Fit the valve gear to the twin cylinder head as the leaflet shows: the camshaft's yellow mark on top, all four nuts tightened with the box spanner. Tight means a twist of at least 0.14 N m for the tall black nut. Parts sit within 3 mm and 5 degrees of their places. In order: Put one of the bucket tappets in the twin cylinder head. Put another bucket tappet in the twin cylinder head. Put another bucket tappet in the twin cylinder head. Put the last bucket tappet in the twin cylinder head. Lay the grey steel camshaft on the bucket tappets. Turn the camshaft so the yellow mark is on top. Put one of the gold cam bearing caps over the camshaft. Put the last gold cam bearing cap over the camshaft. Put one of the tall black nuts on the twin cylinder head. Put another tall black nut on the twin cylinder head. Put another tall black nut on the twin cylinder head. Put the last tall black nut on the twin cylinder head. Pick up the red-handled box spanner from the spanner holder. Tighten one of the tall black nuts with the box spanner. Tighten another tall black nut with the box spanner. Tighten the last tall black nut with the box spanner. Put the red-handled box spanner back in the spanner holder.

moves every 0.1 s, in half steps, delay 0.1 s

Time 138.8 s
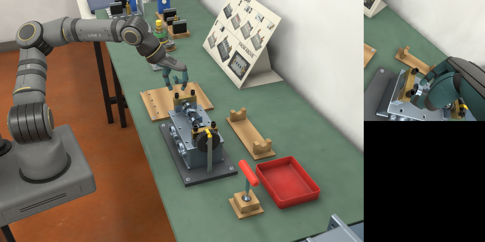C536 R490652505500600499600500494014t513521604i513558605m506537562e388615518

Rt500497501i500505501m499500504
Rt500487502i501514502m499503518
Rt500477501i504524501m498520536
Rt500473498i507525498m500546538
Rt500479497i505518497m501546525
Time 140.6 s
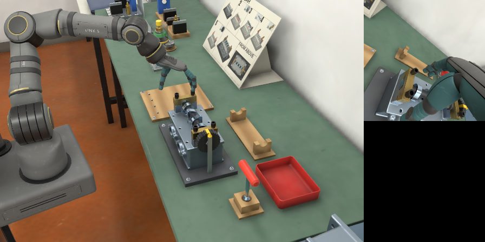C536 R491652505500600500600500495081t513492604i520585605m505587605e386603508

R554466395506488472500t500513500i500489500m500488500e520446422
R557478387503488466500t500512500i500490500m500488500
R559488382500488463500t500505500i500495500m500489500
R559494382495488461500t500505500i500496500m500495500
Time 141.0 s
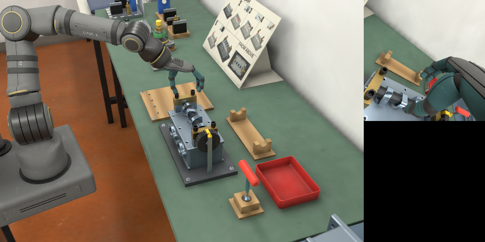C536 R499646490514599503599486501051t513508604i520570606m505572605e389594495

R558500385492486460500t500502500i500499500m501500500
R558508385488488470500t500510499i500495499m500497499
R560518384483488481500t500502500i500499500m500498500
R558516396485490495500t500506499i500496499m500495499
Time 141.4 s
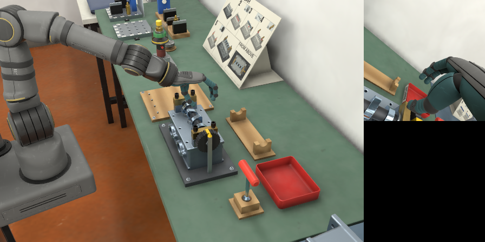C536 R509644471536593503593464509041t513513604i520566605m506567605e394586472

R554510411488490507500t500497500i500501500m500500501
R548506422490490517500m500501500
R549510419493490525500
R556514405493490531500
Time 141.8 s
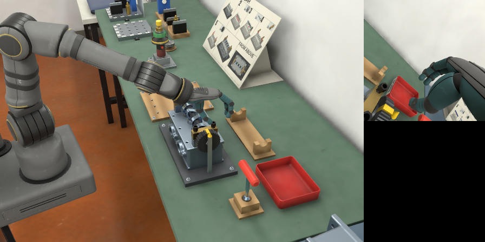C536 R518647454534594498593467518037t513515604i520564605m505565605e405587457

R561522392497490536500
R565528386498488538500
R561542392502490536500
R554552406502490532500
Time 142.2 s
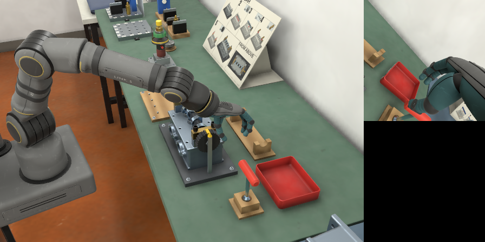C536 R528650438516599498596485524040t513513604i520565605m505566605e420595446

R539548432503494523500
R521530463501496513500
R508512484
hold
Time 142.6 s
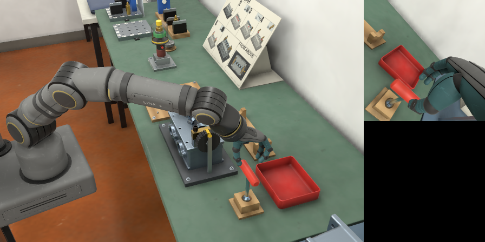C536 R535658425500600500596500529040t513513604i520565605m505566605e435610438

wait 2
R501498502
hold
R500498504
hold
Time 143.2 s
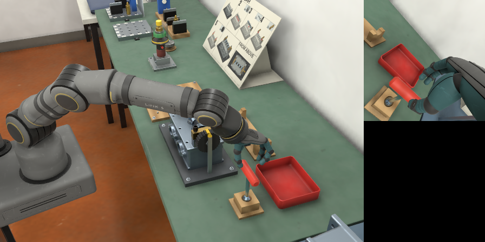C536 R535658425500600499596500529040t513513604i520565605m505566605e436610438

hold
hold
R500502500
R500518500
R498536501
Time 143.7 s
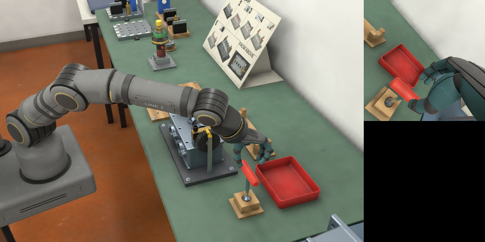C536 R535658425500600499596500529040t513513604i520565605m505566605e436610438

R498546501
R498548501
R500544500
R500540500
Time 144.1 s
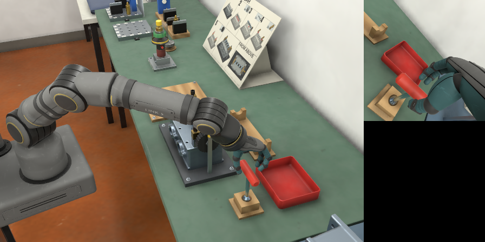C536 R534663425500600500596500529040t513513604i520565605m505566605e435610437

R500526500
hold
hold
R500500500
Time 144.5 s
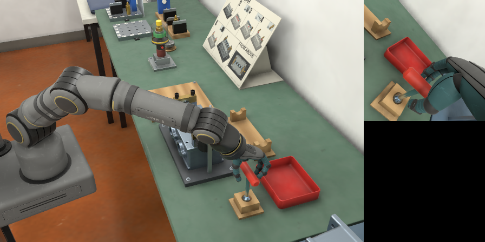C536 R534670425500600500596500529040t513513604i520565605m505566605e436611437

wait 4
R500500500
hold
hold
Rt500505500i500496500m500495500
hold
Ri500496500
Rt500504500i500496500m500496500
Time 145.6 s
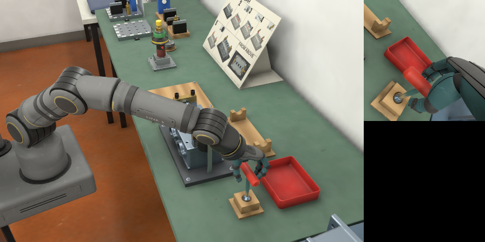C536 R534670425500600500596500529034t513516604i520562605m505562605e436611436

Ri500496500m500496500
Rt500503500i500496500m500496500
Rt500503500i500496500m500496500
Rt500503500i500496500m500496500
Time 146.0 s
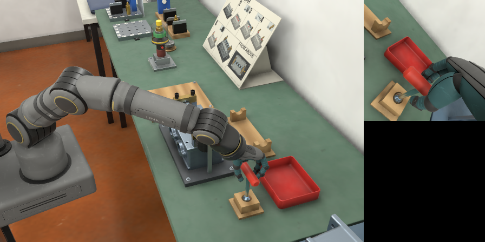C536 R534670425500600499596500529026t513520604i520558605m505558605e436611436

Rt500503500i500496500m500496500
Rt500503500i500496500m500496500
Rt500504500i500496500m500496500
Ri500496500m500496500
